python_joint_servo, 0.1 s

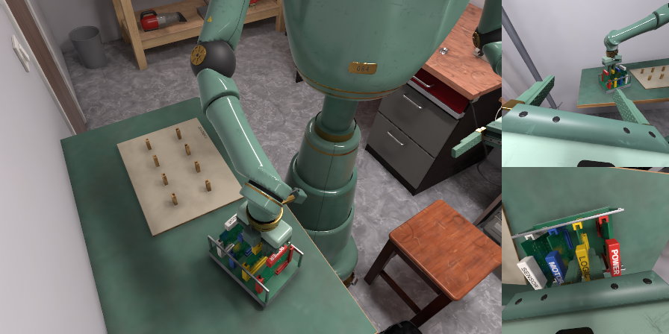R joints 39 18 -57 59 69 -89 96, 460 -181 115, 0 0 -100, 60 80 0, 13. L joints -24 19 15 113 120 -68 95, 338 229 323, 61 -78 -15, -76 -53 -37, 110. Torso joints 624. Base. Camera 820 -164 810, -64 -8 -76, -12 99 0
right.servo_j([0.682, 0.313, -1.002, 1.032, 1.208, -1.556, 1.679])
right.gripper.move(0.013)
left.servo_j([-0.420, 0.337, 0.260, 1.975, 2.098, -1.188, 1.662])
left.gripper.move(0.110)
torso.move(0.624)
base.move(0.000, 0.000, 0.000)

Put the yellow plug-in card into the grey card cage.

right.servo_j([0.678, 0.305, -1.005, 1.006, 1.193, -1.524, 1.659])
right.gripper.move(0.000)
left.servo_j([-0.413, 0.339, 0.256, 1.973, 2.093, -1.186, 1.669])
